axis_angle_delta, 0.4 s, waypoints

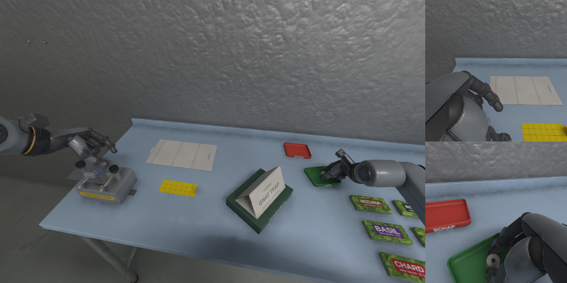R 458 -562 874, 38 28 -88, 47 -88 -7, 4, tips 16 33 123, 25 62 124, 6 44 71, -13 40 63. L 544 180 1069, -12 -55 -82, -99 10 8, 19, tips 17 -21 123, 26 -71 125, 6 -44 75, -13 -40 67. Base. Head -14 39. Camera 133 -21 1406, 75 -19 -63, -25 -97 0

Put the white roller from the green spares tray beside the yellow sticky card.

right position: 0.5 1.2 6.6; rotation: -0.28 0.06 0.96 1.5; gripper: 0.0; thumb: 0.2 1.1 -0.3; index: -0.1 -1.2 -0.4; middle: 0.0 0.0 -0.4; ring: 0.0 0.0 -0.4
left gripper: 2.0; thumb: 0.0 0.0 0.0; index: 0.0 0.0 0.0; middle: 0.0 0.0 0.0; ring: 0.0 0.0 -0.1
head: 0.1 0.0
